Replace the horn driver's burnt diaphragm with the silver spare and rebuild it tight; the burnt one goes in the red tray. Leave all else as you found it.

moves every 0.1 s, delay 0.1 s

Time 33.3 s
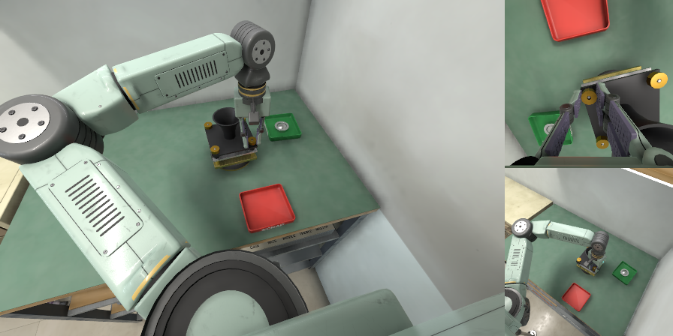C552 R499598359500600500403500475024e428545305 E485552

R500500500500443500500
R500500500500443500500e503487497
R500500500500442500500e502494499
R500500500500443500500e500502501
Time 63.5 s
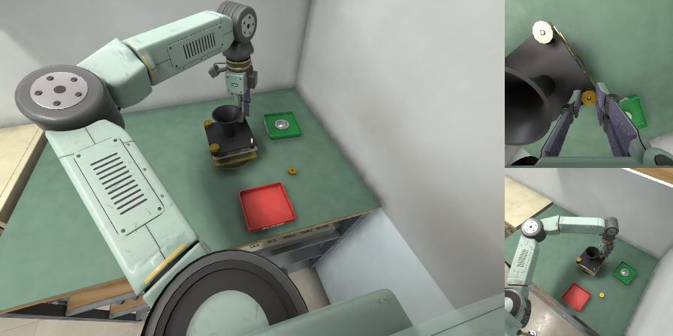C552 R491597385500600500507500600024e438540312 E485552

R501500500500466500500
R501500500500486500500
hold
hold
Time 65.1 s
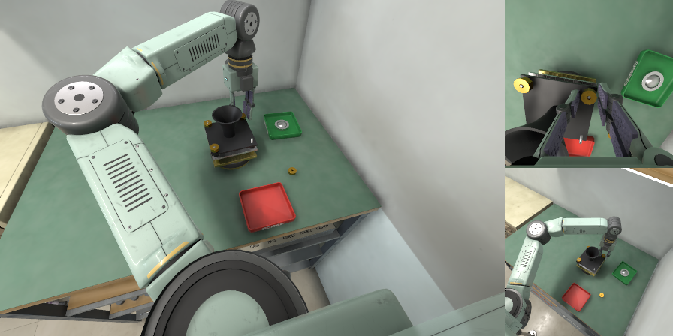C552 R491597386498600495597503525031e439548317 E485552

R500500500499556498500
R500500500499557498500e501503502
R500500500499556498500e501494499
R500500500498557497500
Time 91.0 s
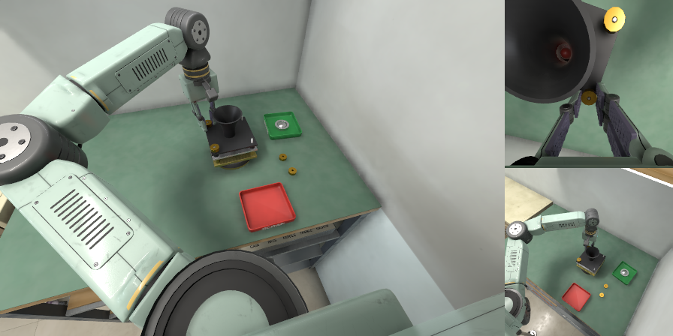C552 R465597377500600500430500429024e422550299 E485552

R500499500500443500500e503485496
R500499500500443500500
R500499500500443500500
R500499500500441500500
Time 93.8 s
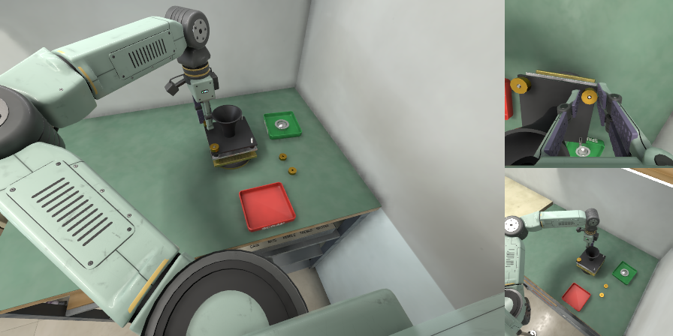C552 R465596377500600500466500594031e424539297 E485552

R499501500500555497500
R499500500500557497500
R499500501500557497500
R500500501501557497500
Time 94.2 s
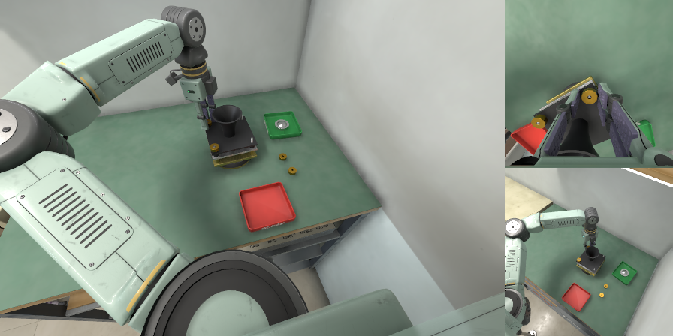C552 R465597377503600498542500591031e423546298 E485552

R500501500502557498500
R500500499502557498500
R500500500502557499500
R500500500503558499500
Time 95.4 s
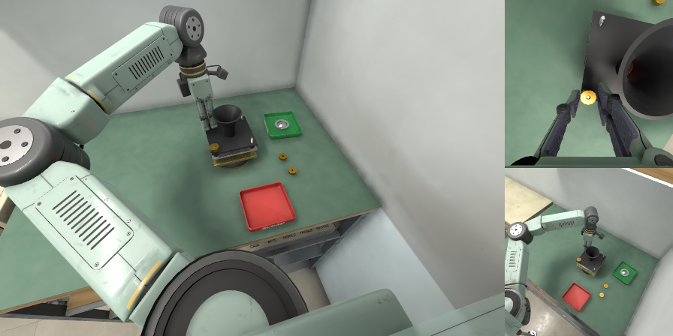C552 R465597377504600497526496404031e422553300 E485552

R500500500503557498500e500494498
R500499500503556499500
R500500500503557500500
R500501500503557500500e501496500
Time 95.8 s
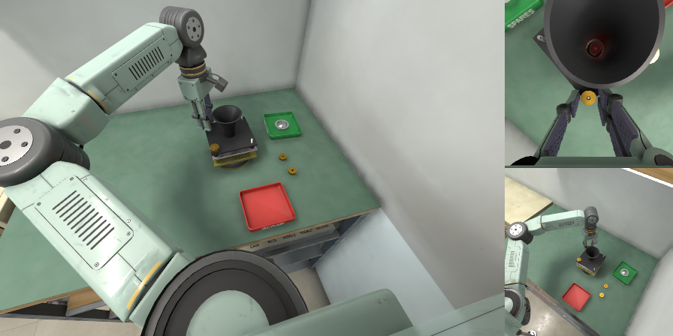C552 R465597377504600498448500415031e421553300 E485552

R500500500503557501500
R500499500503556502500
R501500500502556502500
R501500500501552502484
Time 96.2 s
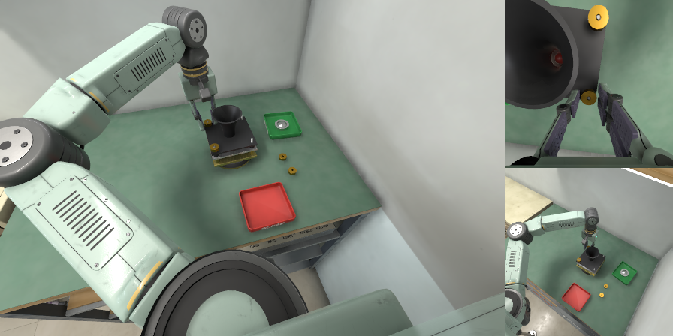C552 R465597377501600500402501480031e421553300 E485552

R501500500501536501500
R501500500500514500500
R501501500500483500500
R501500500500457500500
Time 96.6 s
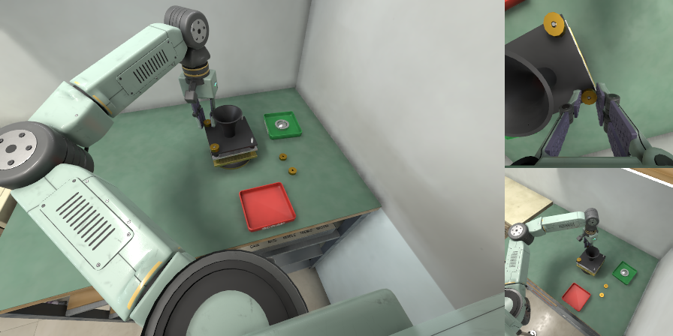C552 R465597377500600500400500501024e422554300 E485552

R501500500500445500500
R501500500500442499500
R500500500500443499500e502486497
R500500500500442500500
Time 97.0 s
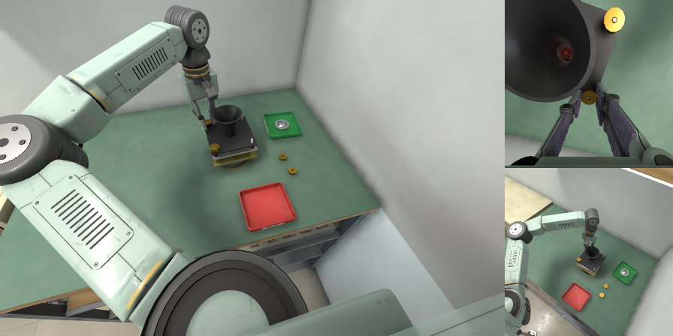C552 R465597377500600500429500429024e422550299 E485552

R500500500500442500500
R500500500500442500500
R500500500500442500500
R500500500500441500500
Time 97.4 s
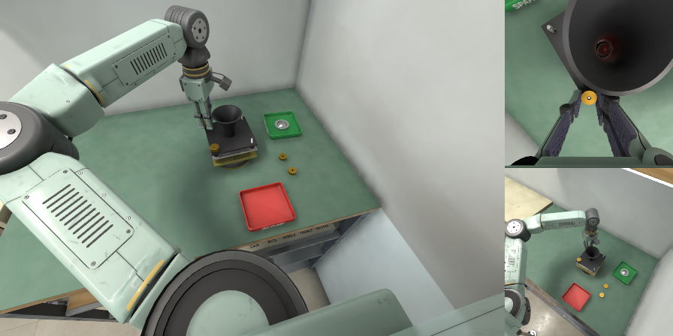C552 R465597377500600500504500400024e423544298 E485552

R500500500500441500500
R500500500500442500500
R500500499500442500500e499500499
R500500499500442500500
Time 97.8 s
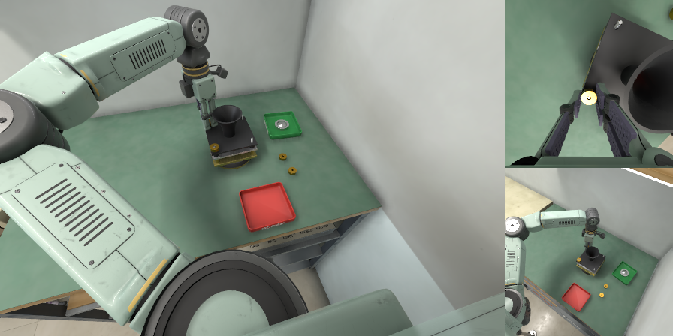C552 R465597377500600500577500436024e424541297 E485552

R500500499500443500500e498503499
R500500499500443500500e499504501
R500500499500441500500
R501500499500442500500e500498499
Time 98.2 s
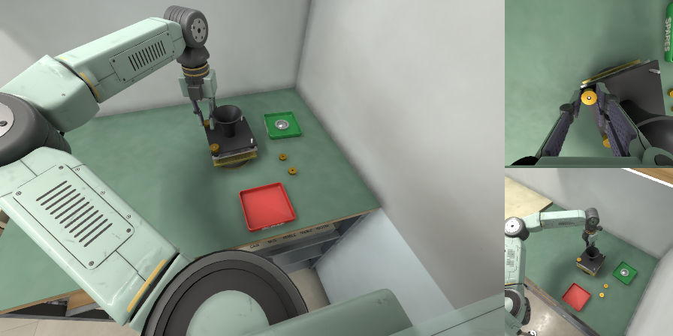C552 R465597377500600500599500512024e424541297 E485552

R501500499500443500500e499502500
R501500499500443500500
R501500499500443500500e500502501
R501500499500442500500e499502500
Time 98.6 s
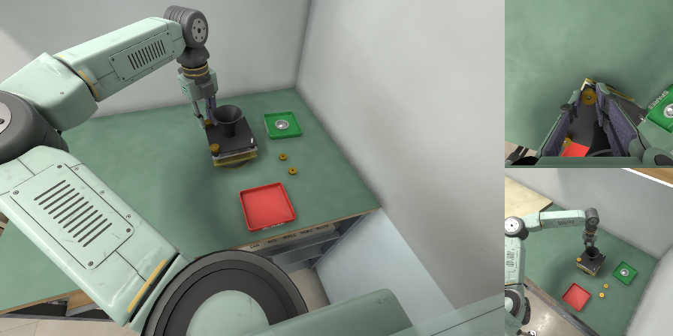C552 R465597377500600500558500581024e424540297 E485552

R501500499500443500500e500500500
R501500499500442500500e500502501
R501500499500442500500
R501500499500447500500
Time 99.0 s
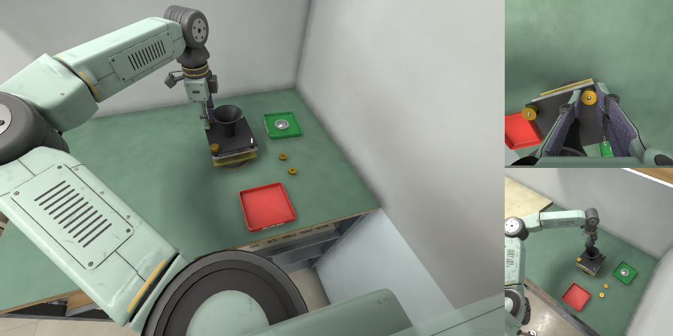C552 R465596377500600500480500598024e424540296 E485552

R501500499500465500500
hold
hold
hold
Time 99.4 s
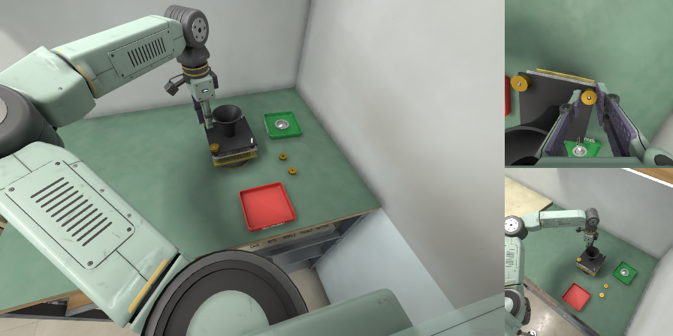C552 R465596377500600500451500587024e425538296 E485552

R501500500500502500510
R501500500500508500507
R501500500500527499500
R500500500499545498500e494517503
R499500500499555497500
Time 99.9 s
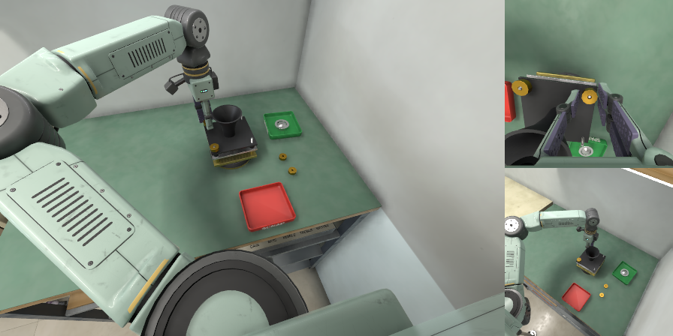C552 R465596377501600500474500597031e424541297 E485552

R499501501500556497500
R500500501501557497500
R500500500501557497500
R500500500502556498500
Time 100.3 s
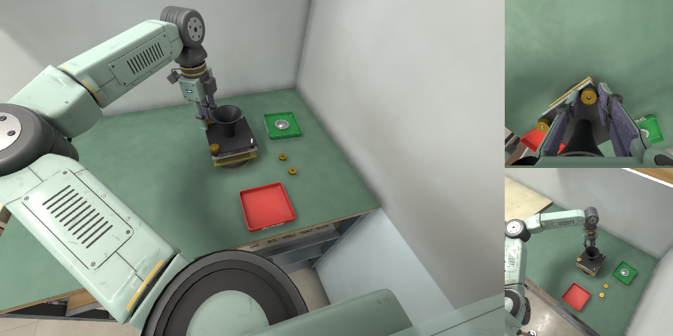C552 R465596377504600498552500585031e422548299 E485552

R500500500503556499500
R500500500503556499500
R500500500502557499500
R500501500502557499500e500501500
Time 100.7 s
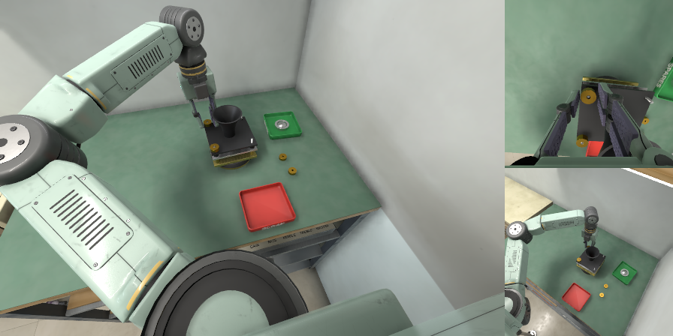C552 R465596377505600498598496521031e422553300 E485552

R500501500503556499500
R500499500503556499500
R500500500502557499500e500500500
R500500500502557499500e501494499
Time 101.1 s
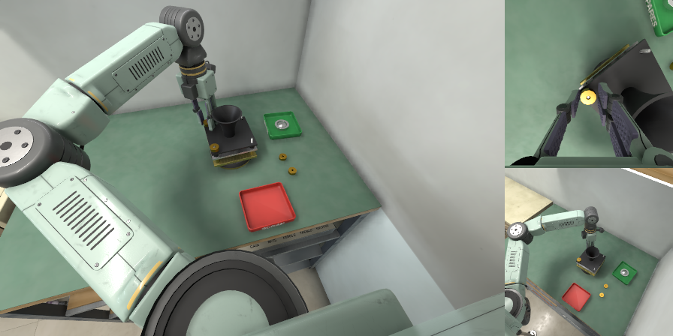C552 R465597377504600498588495453031e421553300 E485552

R500500500502557499500
R500500500502556498500
R500500500502557498500e500498499
R500500500503557498500
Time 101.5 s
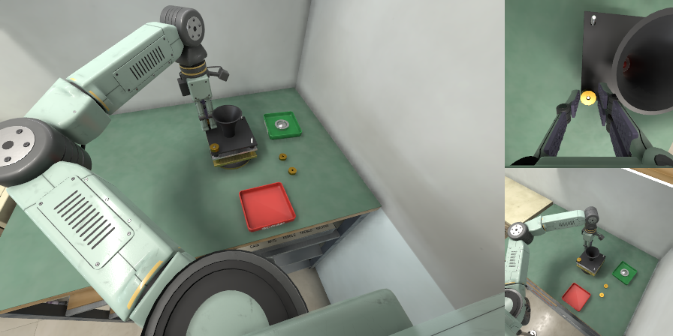C552 R465597377504600497526496404031e422554300 E485552

R500499500503557499500
R500501500503556500500e500497499
R500500500503556501500e501490498
R500499500503556501500
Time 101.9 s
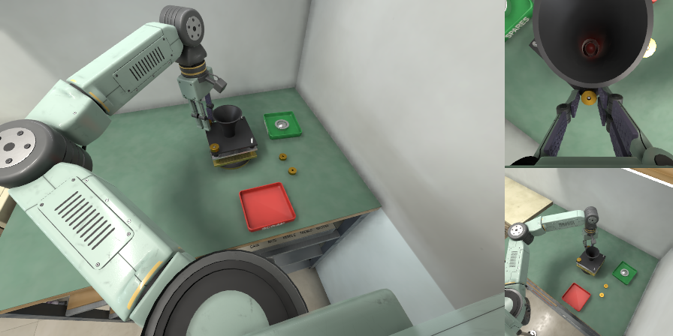C552 R465597377504600498447500415031e422553300 E485552

R500500500502557501500
R500501500501557502500
R501500500501554502484
R501500500501536501500
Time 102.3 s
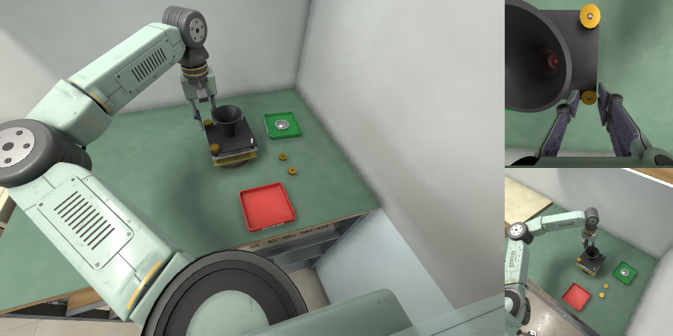C552 R465597377500600499401500489031e422554300 E485552

R501501500501513500500
R501500500500483500500
R501500500500458500500
R501500500500444500500
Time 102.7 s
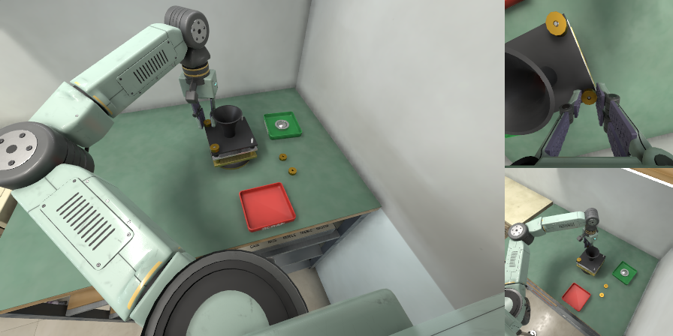C552 R465597377500600500400500493024e422554300 E485552

R501500500500442500500
R500500500500443500500
R500500500500442500500
R500500500500442500500
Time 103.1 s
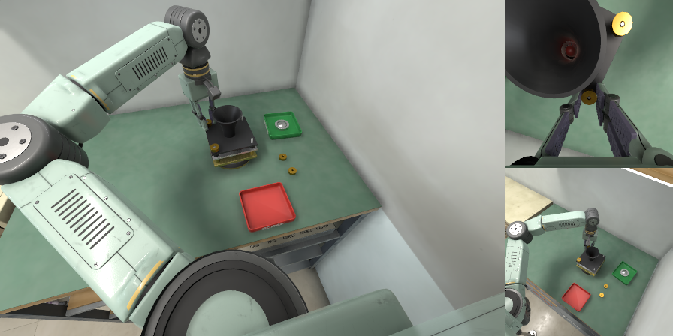C552 R465597377500600500437500422024e422549299 E485552

R500500500500442500500
R500500500500442500500
R500500500500443500500
R500500500500443500500
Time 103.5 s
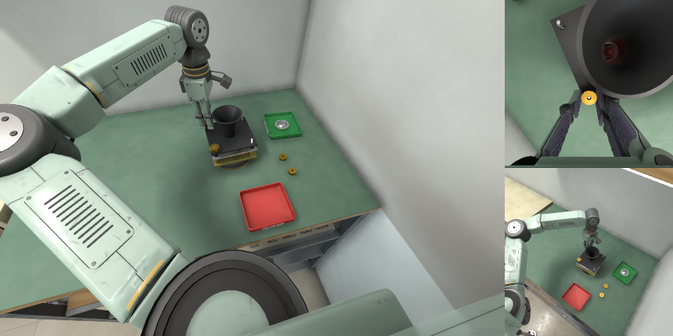C552 R465597377500600500515500401024e423545298 E485552

R500500500500443500500
R500500499500443500500e502492497
R500500499500442500500e500497498
R500500499500442500500
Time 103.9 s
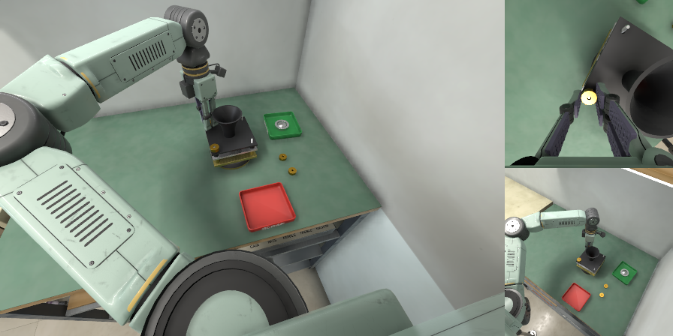C552 R465596377500600500583500444024e424541297 E485552

R500500499500443500500e499502500
R500500499500441500500
R501500499500442500500e500500500
R501500499500443500500e499503501
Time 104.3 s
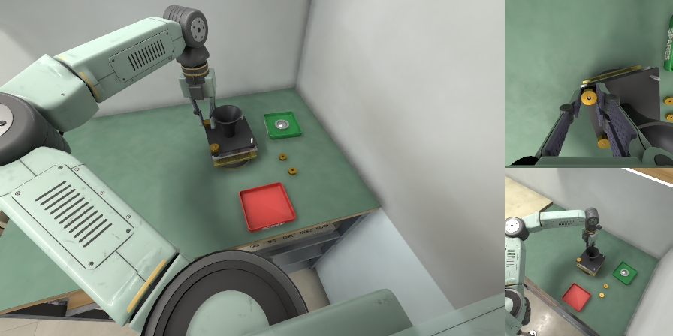C552 R465596377500600500597500523024e424540297 E485552

R501500499500443500500
R501500499500442500500e500502501
R501500499500442500500e499504501
R501500499500443500500
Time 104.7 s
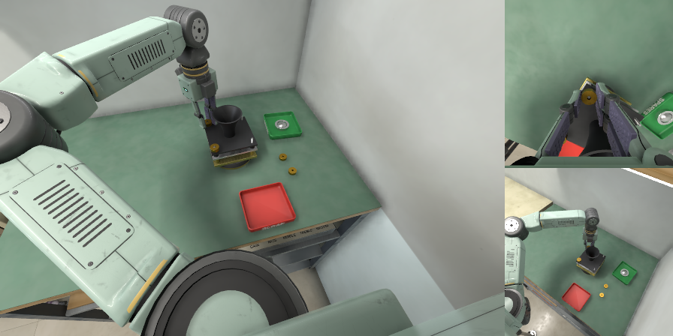C552 R465596377500600500549500587024e424541297 E485552

R501500499500444500500e500499500
R501500499500442500500e500502501
R501500499500447499500
R501500500500465499500
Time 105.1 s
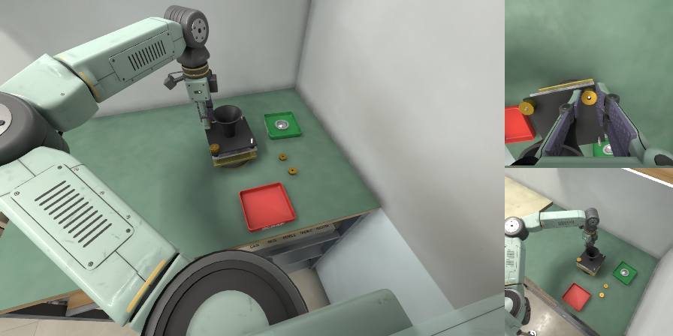C552 R465596377500600500470500595024e424540296 E485552

hold
hold
hold
R501500500500502500510
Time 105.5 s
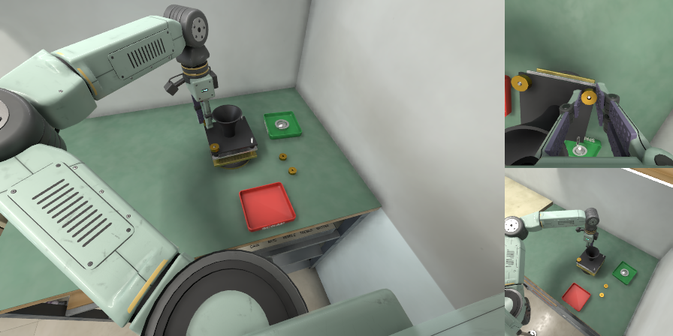C552 R465596377500600500451500587024e424539296 E485552

R501500500500508500507
R501500500499526499500
R501500500499545498500
R501500500500555497500
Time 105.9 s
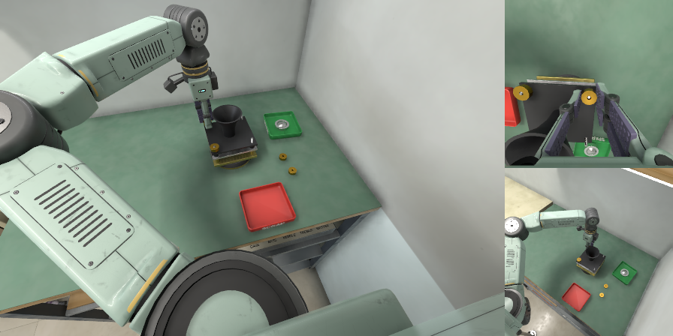C552 R465596377501600499484501599024e424542297 E485552

R501500500500557497500
R500500500500557497500
R500500501501556497500
R499501500501557498500e497517504
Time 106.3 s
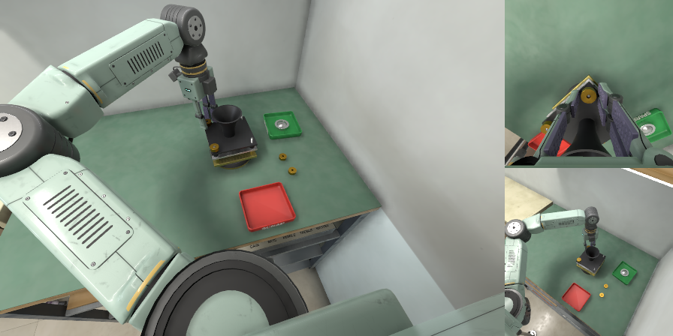C552 R465596377504600498560499580031e422548298 E485552

R499500500502556499500
R500501500502556499500
R500500500502556498500e500500500
R500500500502557498500
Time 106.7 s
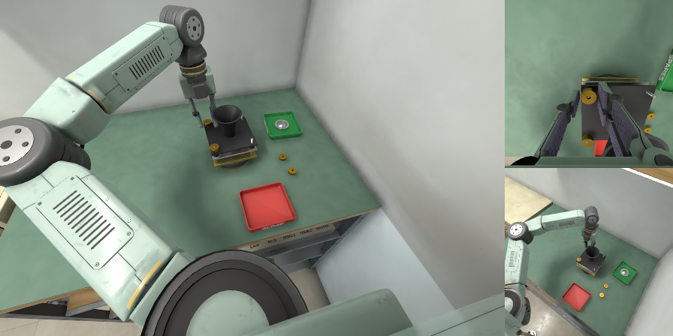C552 R465597377505600497599496511031e422552300 E485552

R500499500503556499500
R500501500503557499500e499504500
R500500500503557499500e500495498
R500500500502557499500
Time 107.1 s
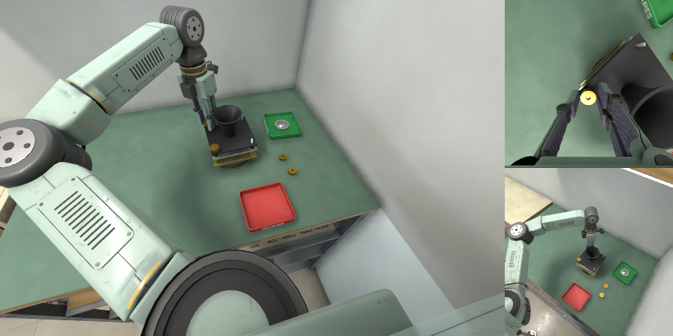C552 R465597377504600498577495436031e422553300 E485552

R500500500502557498500
R500501500502557498500e500496498
R500500500503556499500
R500499500503557499500
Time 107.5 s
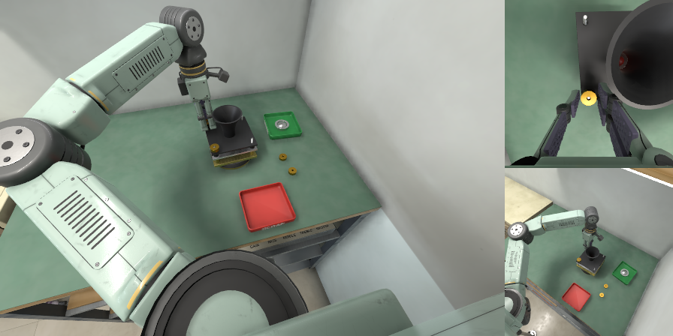C552 R465596377504600498506497400031e422552300 E485552

R500500500502557498500e500505502
R500500500502557499500e501494499
R500499500503556501500
R500500500503557501500
